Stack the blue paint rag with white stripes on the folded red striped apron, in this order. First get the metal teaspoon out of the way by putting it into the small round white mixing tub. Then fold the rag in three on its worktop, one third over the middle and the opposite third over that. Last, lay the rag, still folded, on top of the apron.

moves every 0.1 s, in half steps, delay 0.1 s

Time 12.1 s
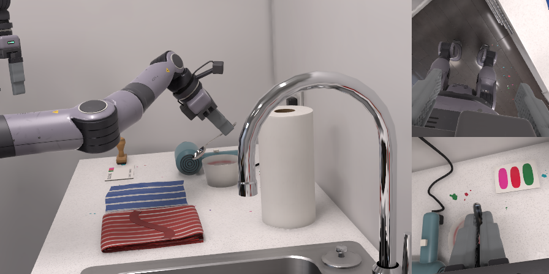C513 R510579601561575527525514404008e444555522 L378546600500600500577500436094e314504630

R544484581492454475500
R534486564495464480500
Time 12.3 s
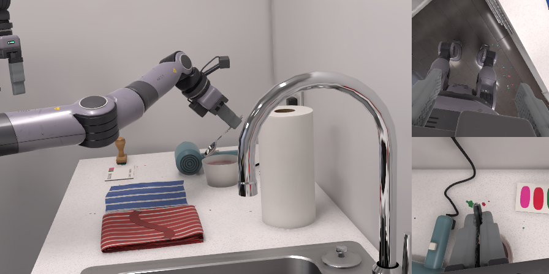C513 R514578610561571535543507410008e442554530 L378547600500600500577500436094e314504630

R523490543497474487500
R514496520498486493500
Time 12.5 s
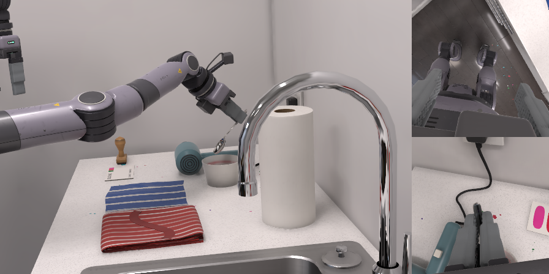C513 R518576618561568542556501417008e439552540 L378547600500600500577500436094e314504630

hold
R502498500
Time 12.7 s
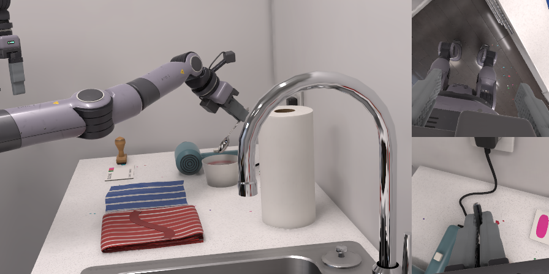C513 R519576618560567543558500419008e439552541 L378546600500600500577500436094e314504630

hold
hold
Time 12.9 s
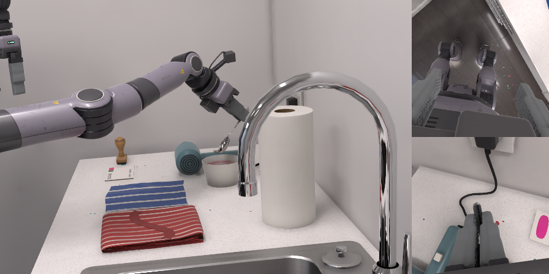C513 R519576618560567543558500418008e439552541 L378546600500600500577500436094e314504630

R497516497
R491532496
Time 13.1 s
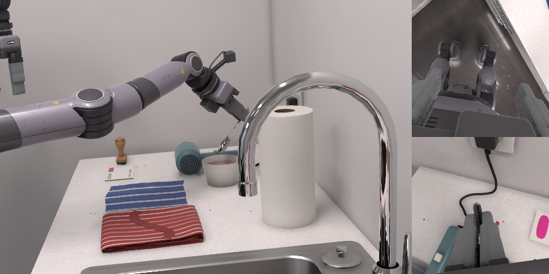C513 R519576618560567543558500418008e439552541 L378546600500600500577500436094e314504630

R489544493
R489548493
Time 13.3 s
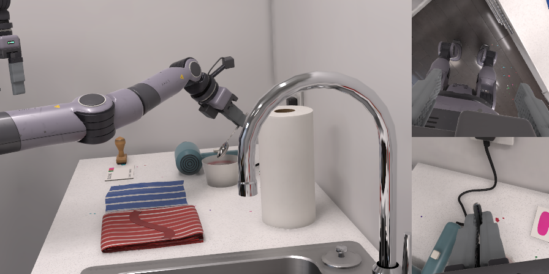C513 R518581618561567543558500418008e440554539 L378546600500600500577500436094e314504630

R487550493
R487548493
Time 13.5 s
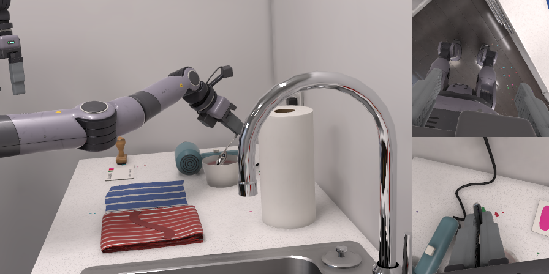C513 R516586617561567543558500418008e441557536 L378546600500600500577500436094e314504630

R489542495
R493534496500500500518
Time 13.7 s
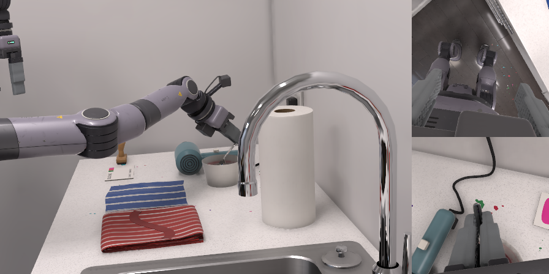C513 R515591616560567543558500418008e441560533 L378546600500600500577500436094e314504630

R496520499
R498504500
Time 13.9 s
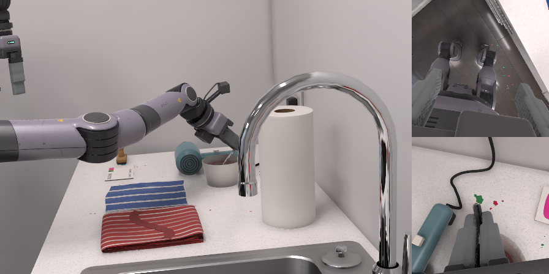C513 R514595616560567543558500418008e441562532 L378546600500600500577500436094e314504630

hold
hold
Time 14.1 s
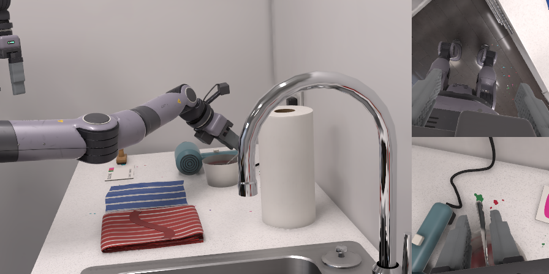C513 R514595616560567543558500418026e441562532 L378546600500600500577500436094e314504630

hold
R493486494
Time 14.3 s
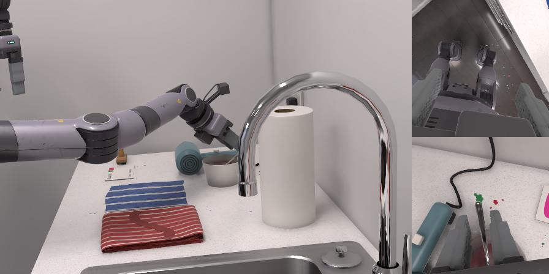C513 R514595616560567543558500418026e442562532 L378546600500600500577500436094e314504630

R482468488e507482471
R472450479
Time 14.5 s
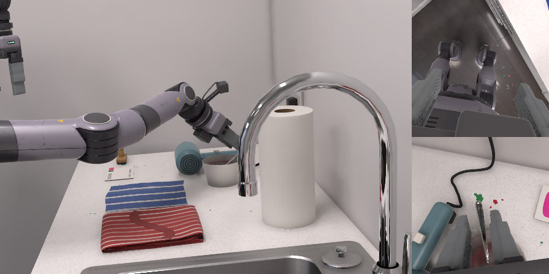C513 R512592615561567543558500418026e442561529 L378547600500600500577500436094e314504630

R463442473
R449454465498506508500
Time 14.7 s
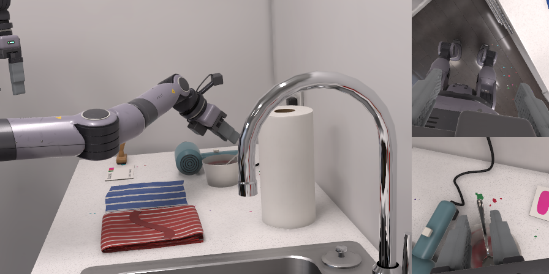C513 R509587612561567543558500418026e443559526 L378547600500600500577500436094e314504630

R435474455494512517500
R420502448491516529500
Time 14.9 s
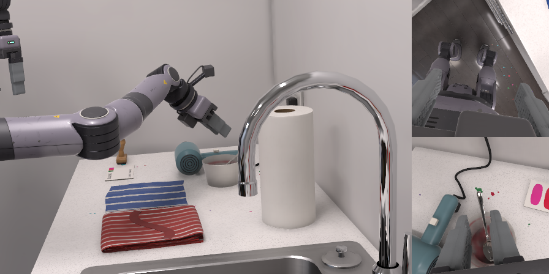C513 R503582608559570540555502417026e444558521 L378546600500600500577500436094e314504630

R411524442489520536500
R406534436487524538500
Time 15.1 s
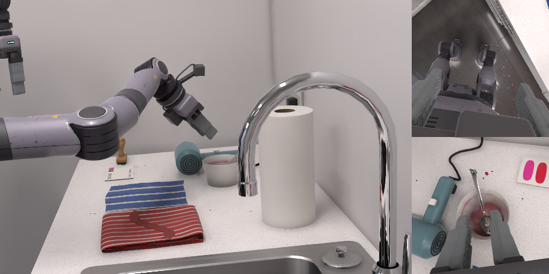C513 R494583602553577534549505413026e444557517 L378546600500600500577500436094e314504630

R402532435487524538500
R401532435487524538500
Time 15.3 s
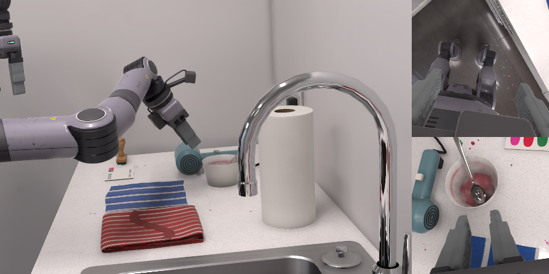C513 R481587593543587524537507408026e444557511 L378547600500600500577500436094e314504630

R402534437486524540500
R402532437488524540500e498500467
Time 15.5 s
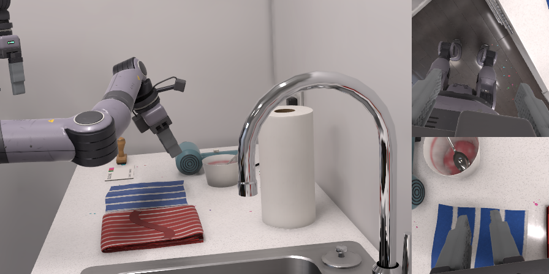C513 R473590588535592518530508405026e444557509 L378546600500600500577500436094e314504630

R402530437489524538500
R407528441487522536500
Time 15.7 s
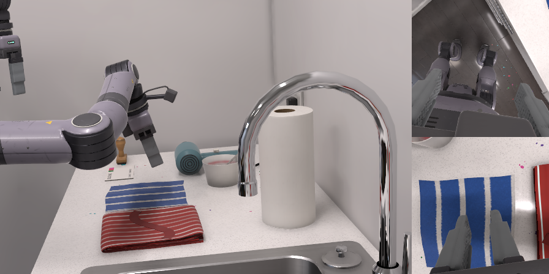C513 R462593581523597512520508402026e444558506 L378547600500600500577500436094e314504630

R414526446488520534500
R434520459491516527500
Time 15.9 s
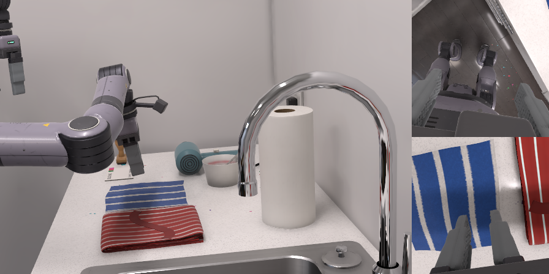C513 R452596575511599507511505401026e443558502 L378546600500600500577500436094e314504630

R455512475493512519500
R478506489
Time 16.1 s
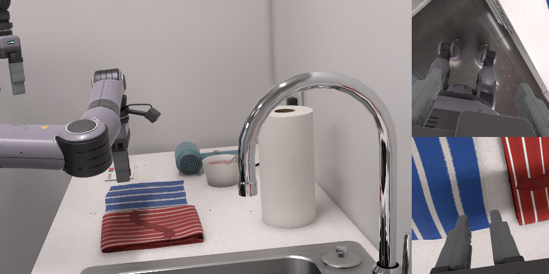C513 R445598570502600503504503400026e443559498 L378546600500600500577500436094e314504630

R493502496499502504500
hold
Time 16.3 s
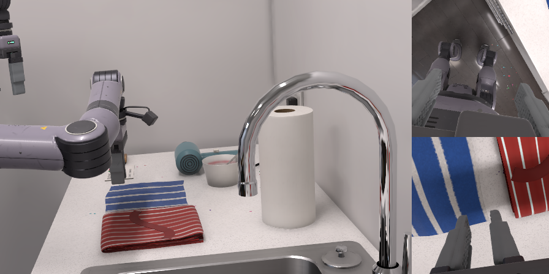C513 R444598570501600502503502400026e443559498 L378547600500600500577500436094e314504630

hold
R501516502500498500500
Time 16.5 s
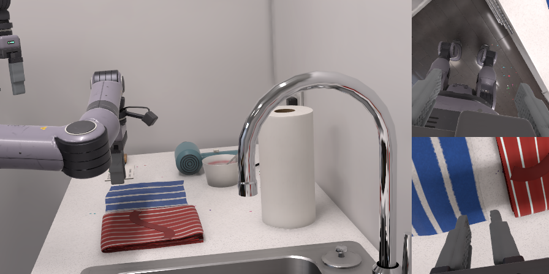C513 R444598570500600503503503400026e443559498 L378546600500600500577500436094e314504630

R503534505
R505550505500496500500
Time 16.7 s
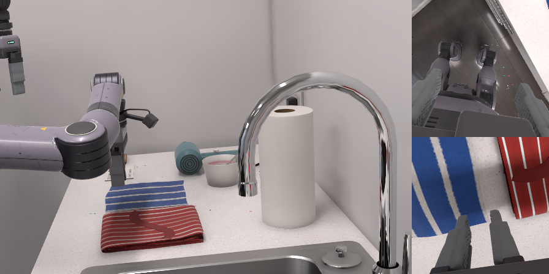C513 R444600570500600503504503400026e443560498 L378546600500600500577500436094e314504630

R506556508500496500500
R504552507500496500500
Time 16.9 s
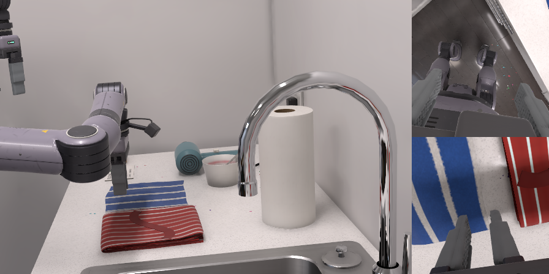C513 R445608571500600502506502400026e442562498 L378546600500600500577500436094e314504630

R501540504
R502530500
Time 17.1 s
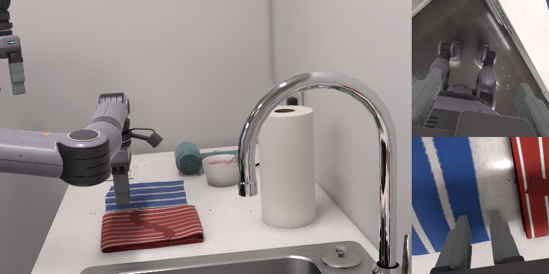C513 R445613572500600502507502400026e442564498 L378546600500600500577500436094e314504630

R500522500
R500514500
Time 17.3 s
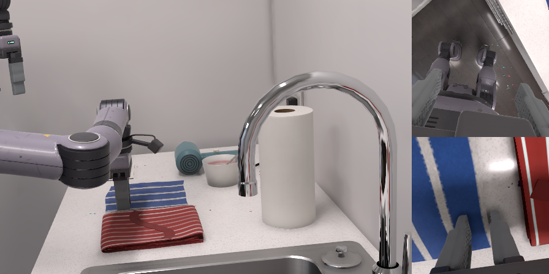C513 R445615571500600502507502400026e442564498 L378546600500600500577500436094e314504630

hold
hold
hold
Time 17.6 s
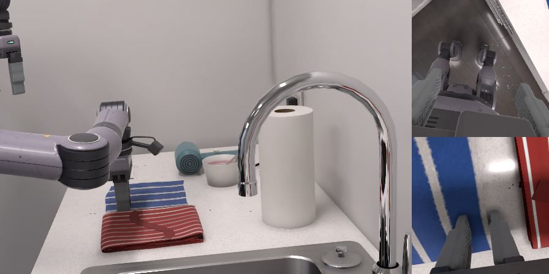C513 R445615571500600502507502400026e442565498 L378546600500600500577500436094e314504630

R500504500500500500474
hold
hold
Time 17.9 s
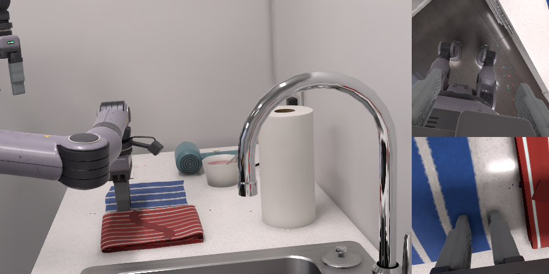C513 R445615572500600503507503400015e442565498 L378547600500600500577500436094e314504630

hold
hold
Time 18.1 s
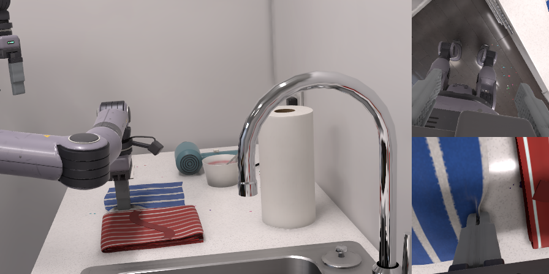C513 R445615572500600503507503400002e442565498 L378546600500600500577500436094e314504630

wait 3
R501494506492500500500
R502482517485498501500
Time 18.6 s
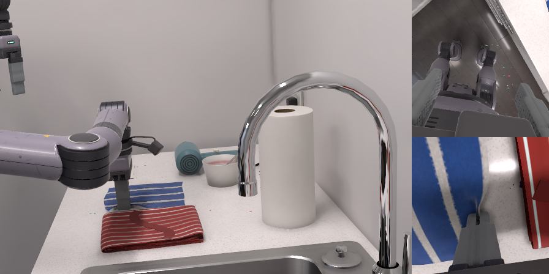C513 R445615572500600502507502400002e442565500 L378546600500600500577500436094e314504630

R505472530484494498500
R506472536482486498500e507486572
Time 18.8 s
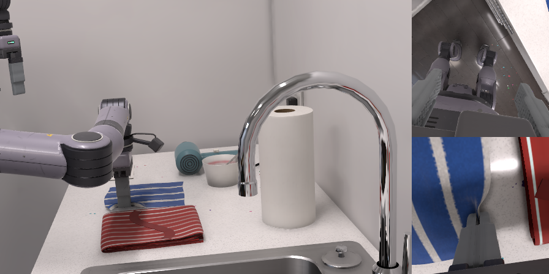C513 R445614573500600497507497400002e443565503 L378547600500600500577500436094e314504630

R505478540482476498500
R504486542486470497500
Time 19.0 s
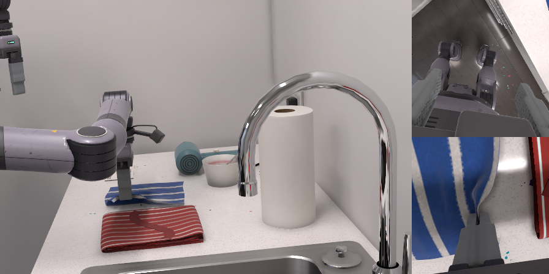C513 R446610578501599489515489402002e444563515 L378546600500600500577500436094e314504630

R499494545493476496500e497486555
R493500546497488497500e496482552
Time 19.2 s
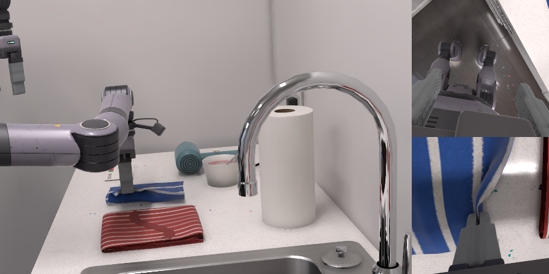C513 R446609582503599485523485404002e444562518 L378546600500600500577500436094e314504630

R489508538498506500500e494492540
R487514530500520502500
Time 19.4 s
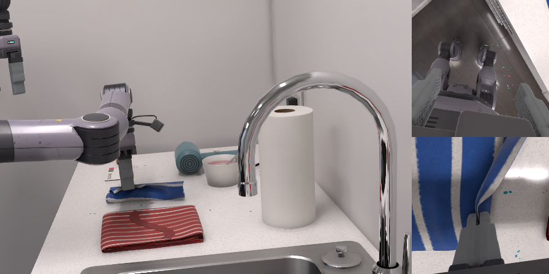C513 R446609587505599484528483406002e443560524 L378546600500600500577500436094e314504630

R488514518500524500500
R491510510500520500500
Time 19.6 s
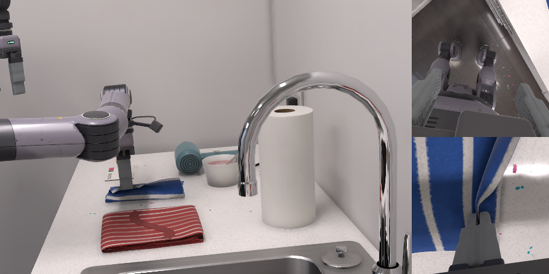C513 R444610591503599483521483404002e443561528 L378546600500600500577500436094e314504631

R495504505
R498502501500504500500
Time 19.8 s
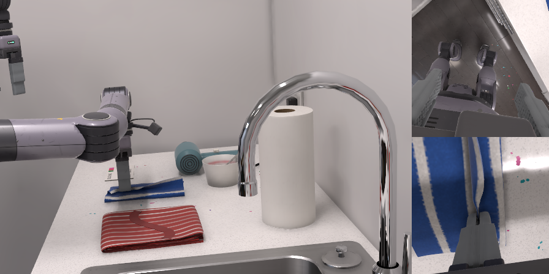C513 R443611592502598483513483402002e442561529 L378546600500600500577500436094e314504631

hold
hold
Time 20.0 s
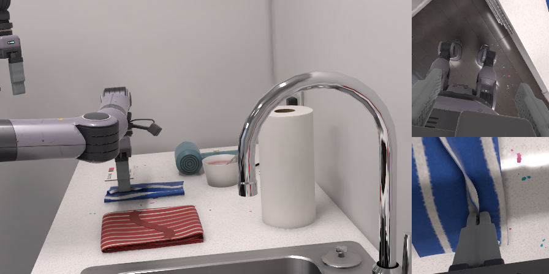C513 R443611592502599483512483402002e442562529 L378547600500600500577500436094e314504631

R500500500500500500524
hold
hold
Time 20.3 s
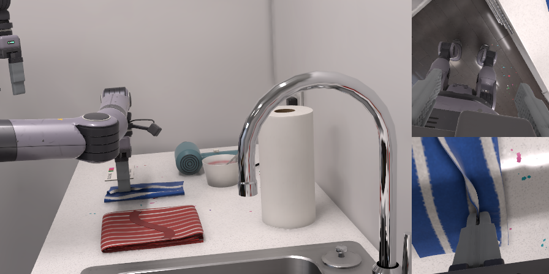C513 R443612592502599483512483402002e442562529 L378546600500600500577500436094e314504631

hold
hold
